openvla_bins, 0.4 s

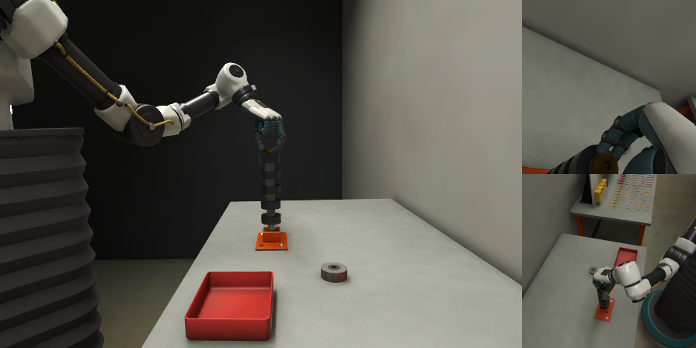R 24 -75 971, 3 99 15, 91 3 -42, 19, tips 5 30 123, 24 63 125, 5 66 125, -10 43 56, -22 42 51. Base. Camera 344, -3 -99 -14

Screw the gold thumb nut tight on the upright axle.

128 128 128 128 151 131 6 131 129 128 128 128 128 128 127 128 128 128 128 128 128 128 128 128 128
